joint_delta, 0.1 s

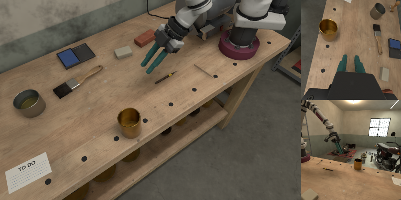R joints 39 25 111 -61 22 45, 344 -361 168, 23 -53 -81, -68 -69 25, 19. Camera 813 -266 650, -57 -11 -81, -16 99 -2

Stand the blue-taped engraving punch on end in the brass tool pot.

R523519476681473493518
